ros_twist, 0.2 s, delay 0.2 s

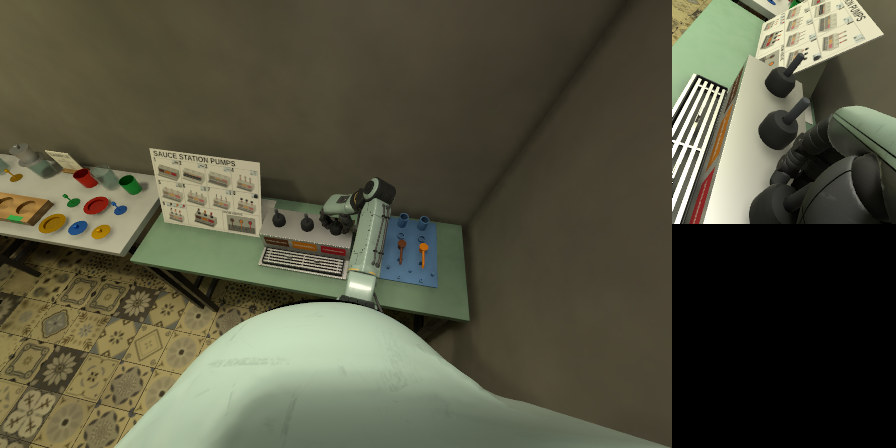R 627 -87 139, -1 0 -100, 61 79 0, 39, tips 19 27 148, 31 85 150, 8 85 150, -13 50 70. Base. Head -8 56. Camera 100 -10 945, 55 -8 -83, -14 -99 0

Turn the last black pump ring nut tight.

twist: {linear: {x: 0.004, y: 0.001, z: -0.001}, angular: {x: 0.01, y: -0.01, z: -1.39}}
gripper: {position: 0.025}
thumb: {thumb_x: 0.000, thumb_y: 0.005, thumb_z: -0.005}
index: {index_x: 0.000, index_y: 0.000, index_z: 0.000}
middle: {middle_x: 0.000, middle_y: -0.003, middle_z: -0.006}
ring: {ring_x: 0.000, ring_y: 0.009, ring_z: -0.008}
cmd_vel: {linear: {x: 0.000, y: 0.000}, angular: {z: 0.00}}
head: {pan: 0.00, tilt: 0.00}
